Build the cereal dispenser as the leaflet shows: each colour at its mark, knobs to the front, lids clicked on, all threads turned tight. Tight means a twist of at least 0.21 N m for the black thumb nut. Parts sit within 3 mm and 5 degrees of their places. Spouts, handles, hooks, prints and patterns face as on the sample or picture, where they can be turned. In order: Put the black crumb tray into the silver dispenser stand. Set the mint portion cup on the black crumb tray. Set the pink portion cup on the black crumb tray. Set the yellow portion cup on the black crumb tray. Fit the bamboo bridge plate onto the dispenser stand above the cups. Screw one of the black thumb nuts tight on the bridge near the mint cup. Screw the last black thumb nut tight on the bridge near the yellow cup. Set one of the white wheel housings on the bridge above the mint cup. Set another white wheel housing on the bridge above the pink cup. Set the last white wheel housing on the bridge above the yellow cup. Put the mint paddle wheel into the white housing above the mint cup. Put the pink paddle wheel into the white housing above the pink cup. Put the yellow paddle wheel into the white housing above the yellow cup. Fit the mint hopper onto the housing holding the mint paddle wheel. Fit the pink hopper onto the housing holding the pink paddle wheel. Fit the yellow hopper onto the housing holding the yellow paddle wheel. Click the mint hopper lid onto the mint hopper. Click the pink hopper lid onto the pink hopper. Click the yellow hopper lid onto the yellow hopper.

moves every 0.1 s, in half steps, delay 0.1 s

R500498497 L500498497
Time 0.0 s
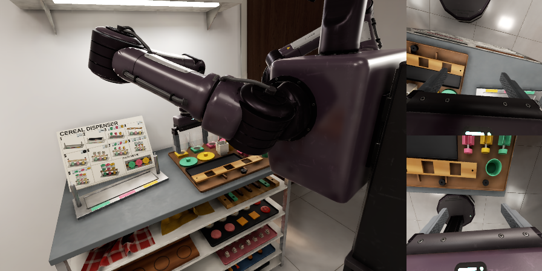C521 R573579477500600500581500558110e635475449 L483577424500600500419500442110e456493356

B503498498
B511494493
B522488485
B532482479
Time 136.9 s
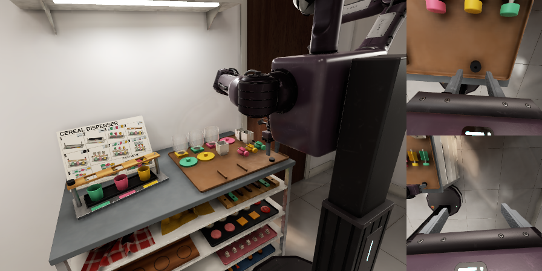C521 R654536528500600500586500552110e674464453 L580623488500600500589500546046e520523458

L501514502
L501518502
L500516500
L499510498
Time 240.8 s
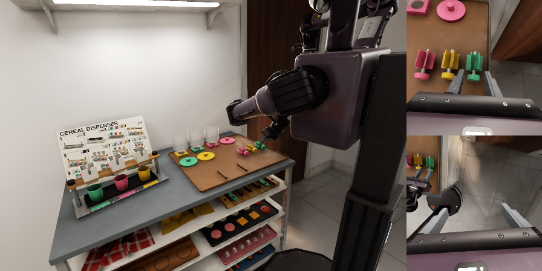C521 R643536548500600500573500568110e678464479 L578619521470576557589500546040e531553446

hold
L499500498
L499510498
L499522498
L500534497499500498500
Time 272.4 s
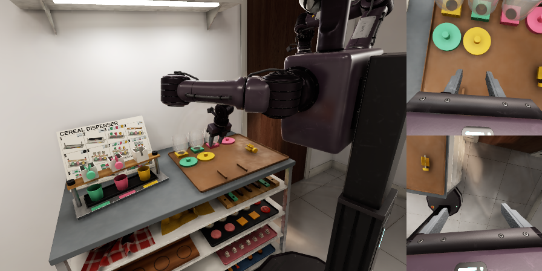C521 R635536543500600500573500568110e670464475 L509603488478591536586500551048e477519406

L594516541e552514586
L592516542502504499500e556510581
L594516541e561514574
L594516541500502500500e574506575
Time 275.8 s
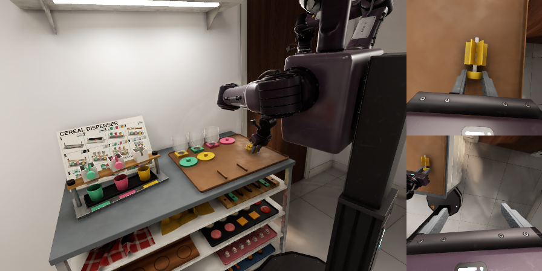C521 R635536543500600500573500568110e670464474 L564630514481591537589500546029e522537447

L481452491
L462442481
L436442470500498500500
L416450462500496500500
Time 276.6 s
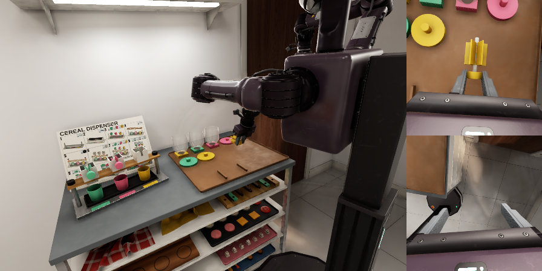C521 R634536543500600500573500568110e670464474 L537611503480591537588500548029e498525435

L404468456498496501500
L404468456
L405468458500496500500
L405468458
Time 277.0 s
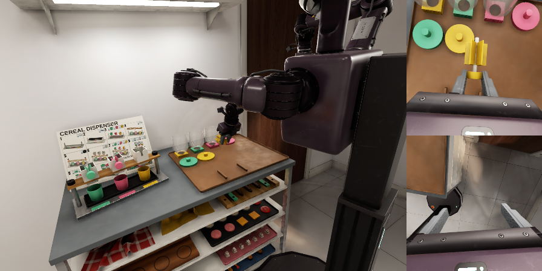C521 R635536543500600500573500568110e669464474 L516604494479591536586500551029e484519420

L404468456500496500500
L404468456500494500500
L405468458e476482423
L405468458500496500500
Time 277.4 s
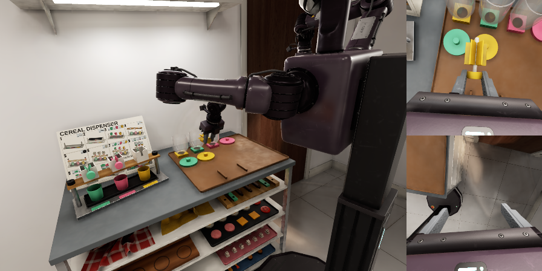C521 R634536543500600500573500568110e669464474 L495597485478591536584500554029e475516400

L405468458500496500500
L404470456501496502500
L404468456501496502500
L405466458500496500500
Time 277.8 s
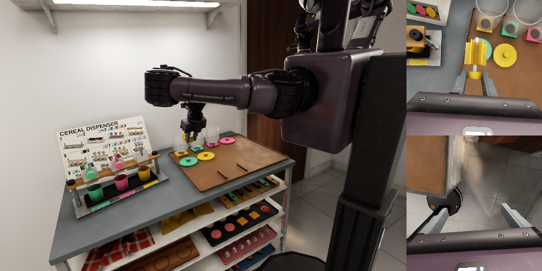C521 R634536543500600500573500568110e670464475 L474590476476591535583500556029e472513383

L405468458500496500500
L405468458500496500500
L404470456498496501500e504492465
L404472456498496501500e504492472
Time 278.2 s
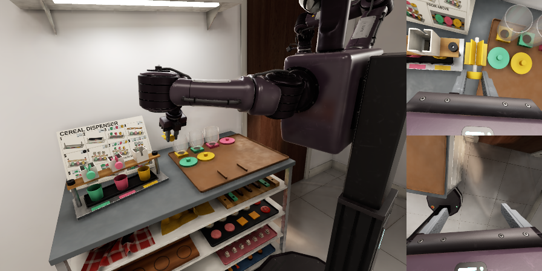C521 R634536543500600500573500568110e670464475 L452584467476591535581500558029e472514370

L405478458501496502500e504498478
L405488458
L415506461500498500500
L431522469
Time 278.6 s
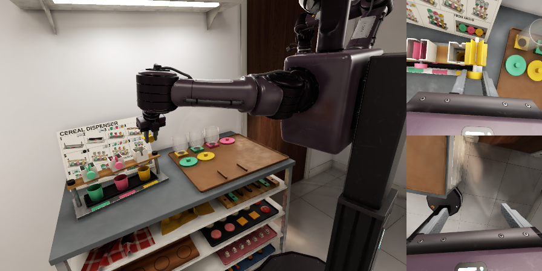C521 R634536543500600500573500568110e670464475 L431580458475591534580500560029e473513364

L459530481
L484526492
L498516497
hold
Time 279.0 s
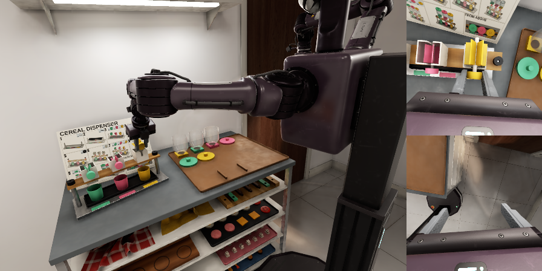C521 R634536543500600500573500568110e670464475 L423586454475591534580500560029e472515364

hold
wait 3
L504498499
hold
hold
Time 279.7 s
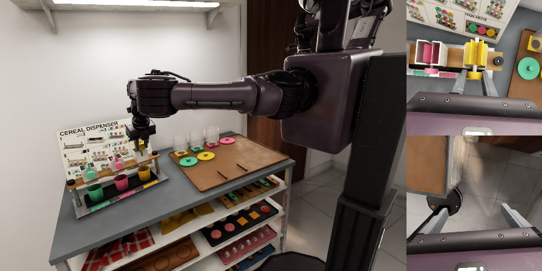C521 R634536543500600500573500568110e670464475 L423587455475591534580500560029e472515364

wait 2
L502502499
L503506498
L502508496
L500508497
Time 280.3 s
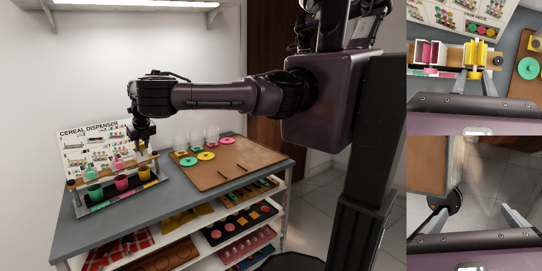C521 R634536543500600500573500568110e670464475 L423587455475591534580500560029e472516364

L502510499
L502510499
L502508499
L502508499
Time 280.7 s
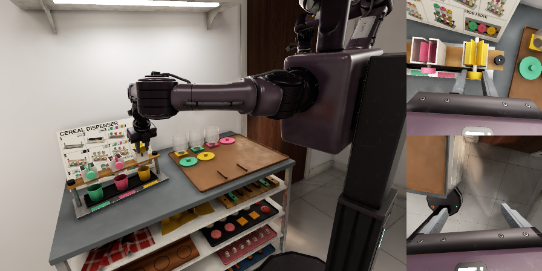C521 R634536543500600500573500568110e670464475 L423590454475591534580500560029e472516364

L503510498
L503510498
L502510499
L502508499
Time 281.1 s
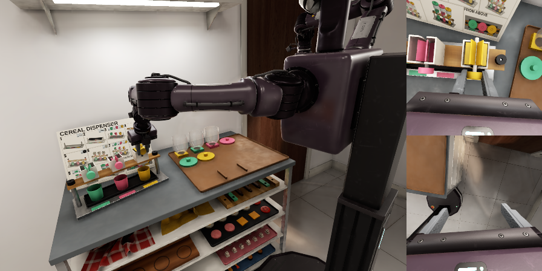C521 R634536543500600500573500568110e670464475 L423592454475591534580500560029e472517364

L502508499
L502510499
L502510499
L502510499
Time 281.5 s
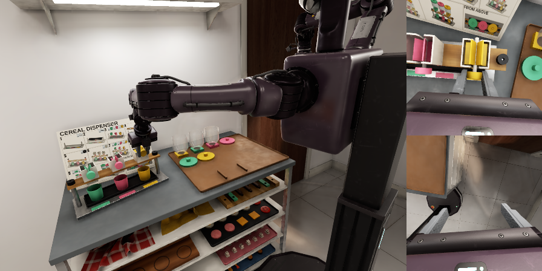C521 R634536543500600500573500568110e670464475 L423595454475591534580500560029e472518364

L502508499
L502508499
L502508499
L502510499
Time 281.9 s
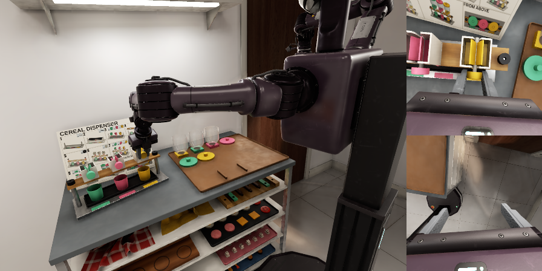C521 R634536543500600500573500568110e670464475 L423597455475591534580500560029e472519365

L503510498
L503508498
hold
L502498499
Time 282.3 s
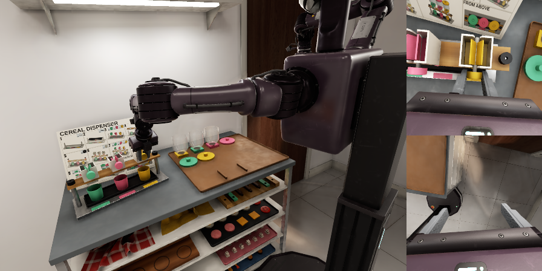C521 R634536543500600500573500568110e670464475 L423599455474590534580500560029e472520365

hold
hold
hold
hold
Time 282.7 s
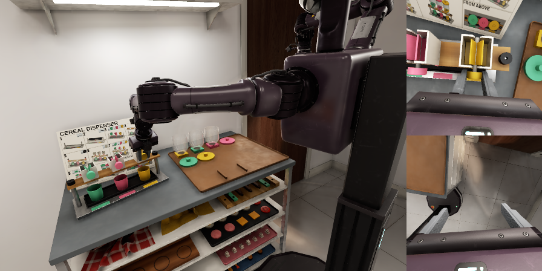C521 R634536543500600500573500568110e670464475 L423599455475591534580500560029e472519365

hold
L502498496
L501498494500500500514
hold
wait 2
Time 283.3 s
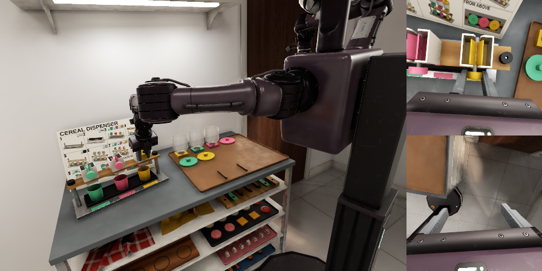C521 R634536543500600500573500568110e670464475 L423599454475591534580500560029e472519365

hold
hold
L502496499
L502486499
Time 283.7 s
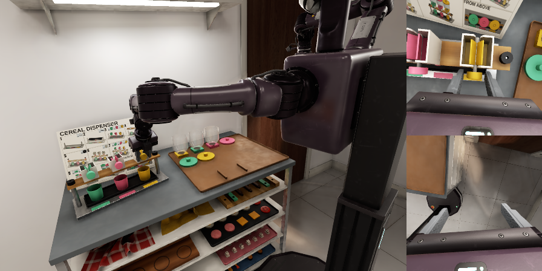C521 R634536543500600500573500568110e670464475 L423599454475591534580500560043e472519365

L502472499
L502452499
L505440504501496502540
L512442523502488503540
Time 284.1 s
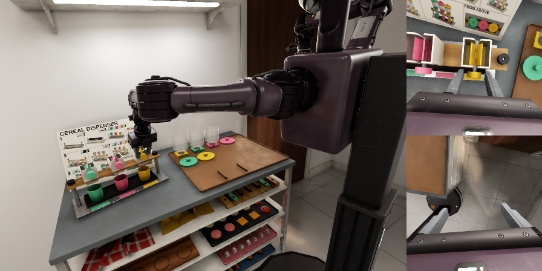C521 R634536543500600500573500568110e670464475 L423593454475591534580500560043e472518364

L519452543505480504540
L525468561506472505540
L529480570506468508540
L530490569506466508538
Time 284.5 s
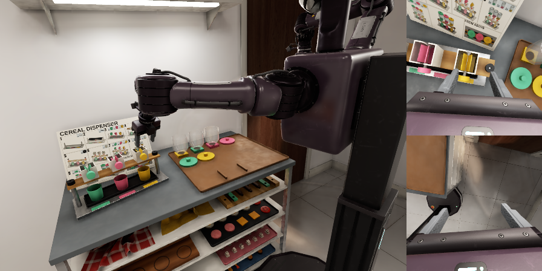C521 R634536543500600500573500568110e670464475 L426583463467589533570500571071e472515370

L528494566507466510500
L527496562507466510500e508490586
L526496560505466511500
L526498560505466511500
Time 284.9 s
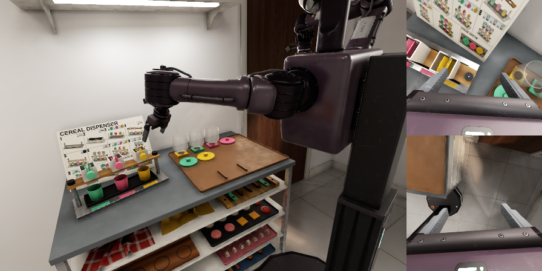C521 R634536543500600500573500568110e670464475 L433582478454585527550500587109e472513386

L527504562504466509500
L528510566503466510500
L531518567503468510500
L529534560501472509500
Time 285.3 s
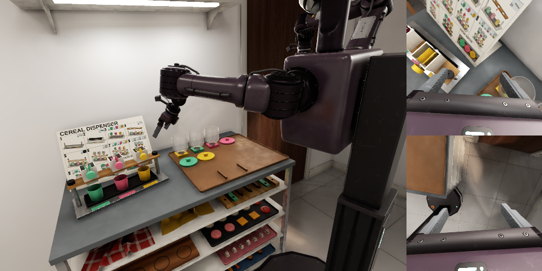C521 R634536543500600500573500568110e670464474 L438583493442580515526500597109e479514409

L522544548500478507500
L514542527501488504500
L505530506
L499514496
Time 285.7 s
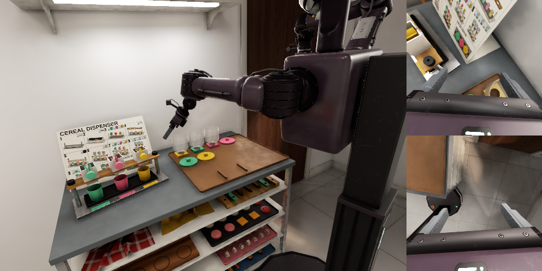C521 R635536544500600500573500568110e670464474 L444592504436577505509501600109e491521428

hold
hold
hold
B500500499
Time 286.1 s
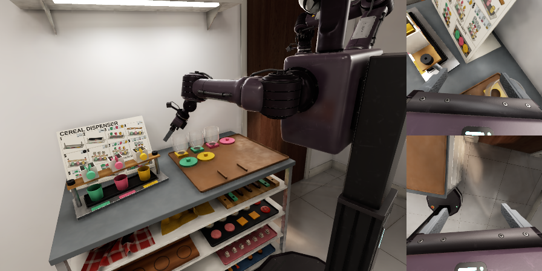C521 R634536543500600500573500568110e670464474 L443594504436577506509500600109e491522428

B500496489
B499491472
B497485455
B496482446
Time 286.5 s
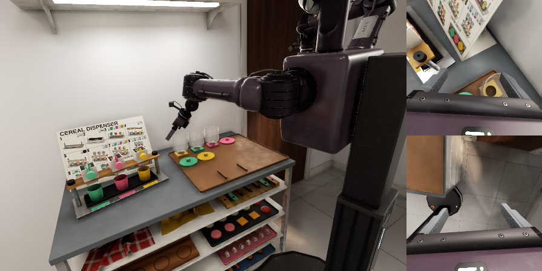C521 R640535542500600500576500566110e674464473 L448594510437577508513500599109e493522433

B497482446
B498485455
B498491472
L488504494502500499500
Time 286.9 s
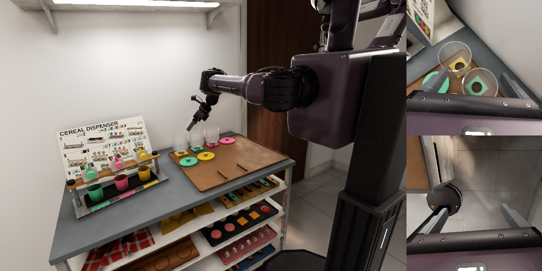C521 R672536538499600500585501553110e692464464 L476593537438576518529501596109e507521453

hold
L493502493
hold
hold
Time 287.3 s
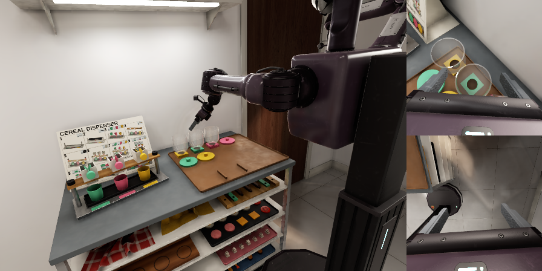C521 R671535537500600500586500552110e693464462 L476594538439577519530500595109e508522454

hold
hold
hold
hold
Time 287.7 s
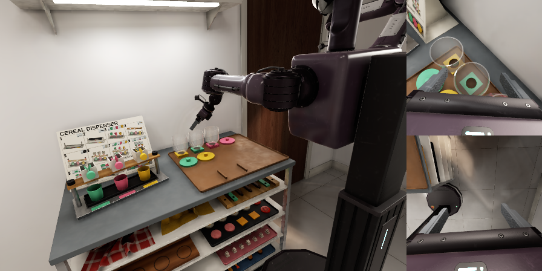C521 R674536537500600500586500551110e693464462 L478593539439576520530500595109e508522454

hold
L499508496
L499516496
L496522495
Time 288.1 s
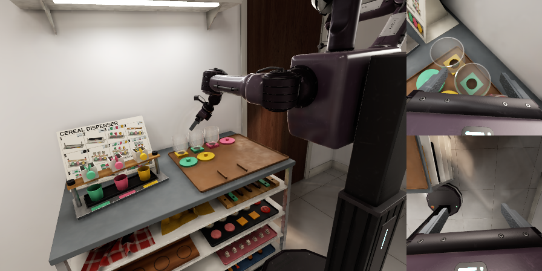C521 R673536537500600500586500552110e693464462 L478594538439577520530500595109e508522454

L495520494
L496512495
hold
hold
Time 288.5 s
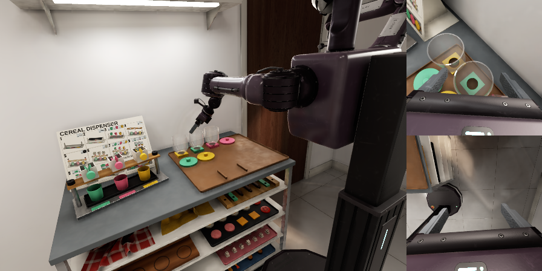C521 R673536537500600500586500552110e693464462 L477599538439577519530500595109e508524454

hold
hold
L499498496
L498498494
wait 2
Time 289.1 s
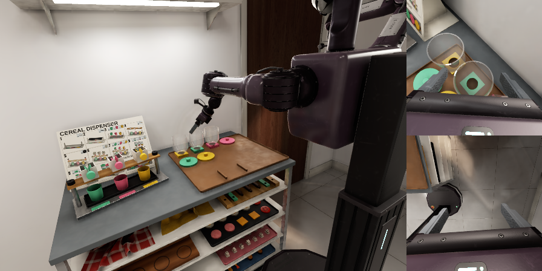C521 R673536537500600500586500552110e693464462 L477599538439577520530500595109e508524454

hold
L499508498
L499520498
L500532497
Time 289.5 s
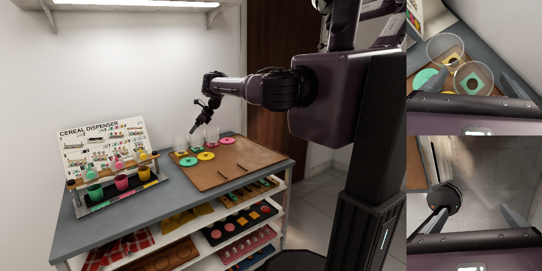C521 R673536537500600500586500552110e693464462 L477600538439577520530500595109e508524454

L500538497
L499534496
L499524496500502500500
L500510497
